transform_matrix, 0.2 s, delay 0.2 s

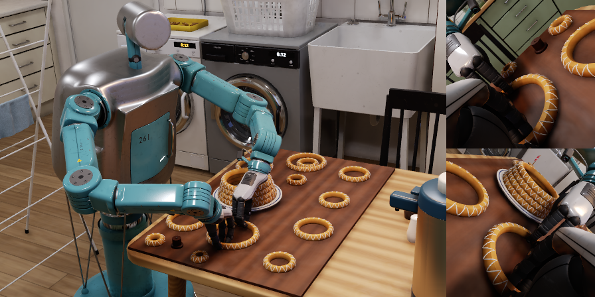R 562 -251 25, 0 8 -100, -2 100 8, 8, tips 15 36 125, 21 57 126, 4 59 125. L 560 -124 25, 0 -7 -100, -1 100 -7, 10, tips 15 -36 124, 21 -60 126, 4 -61 125. Base. Camera 1327 -1434 881, -49 78 -39, 86 51 -5
right matrix: -1.000 -0.019 0.001 0.562 -0.018 0.997 0.075 -0.251 -0.002 0.075 -0.997 0.025; gripper: 0.008; thumb: 0.015 0.036 0.125; index: 0.021 0.057 0.126; middle: 0.004 0.059 0.125
left matrix: -1.000 -0.007 -0.002 0.560 -0.007 0.997 -0.073 -0.124 0.002 -0.073 -0.997 0.025; gripper: 0.010; thumb: 0.015 -0.036 0.124; index: 0.021 -0.060 0.126; middle: 0.004 -0.061 0.125
base: 0.000 0.000 0.000

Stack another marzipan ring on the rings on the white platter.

right matrix: -1.000 -0.018 0.001 0.561 -0.018 0.997 0.076 -0.251 -0.002 0.076 -0.997 0.028; gripper: 0.000; thumb: 0.016 0.043 0.122; index: 0.020 0.052 0.124; middle: 0.004 0.055 0.124
left matrix: -1.000 -0.007 -0.002 0.560 -0.007 0.997 -0.073 -0.124 0.002 -0.073 -0.997 0.028; gripper: 0.000; thumb: 0.016 -0.042 0.122; index: 0.021 -0.052 0.123; middle: 0.004 -0.056 0.123
